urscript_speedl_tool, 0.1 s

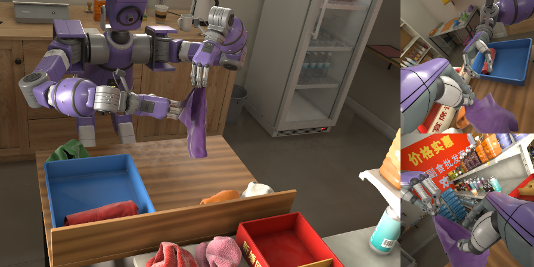R 3 620 1175, 46 37 81, 88 -11 -45, 27, tips 15 26 124, 21 68 125, 4 68 125, -13 68 121. L 79 564 1243, 0 100 0, 34 0 94, 0, tips 15 -45 125, 22 -53 126, 3 -50 127, -13 -47 122. Base. Camera 927, 8 52 85, 99 -16 0

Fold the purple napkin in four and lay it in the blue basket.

speedl(in_tool([0.004, 0.002, 0.000, 0.00, 0.00, 0.00]), a=5) # right
rq_move(183) # right
set_thumb([0.000, 0.000, 0.000]) # right
set_index([0.000, 0.000, 0.000]) # right
set_middle([0.000, 0.000, 0.000]) # right
set_ring([0.000, 0.000, 0.000]) # right
speedl(in_tool([0.000, 0.000, 0.000, 0.00, 0.00, 0.00]), a=5) # left
rq_move(255) # left
set_thumb([0.000, 0.000, 0.000]) # left
set_index([0.000, 0.000, 0.000]) # left
set_middle([0.000, 0.000, 0.000]) # left
set_ring([0.000, 0.000, 0.000]) # left
set_base([0.000, 0.000, 0.00])
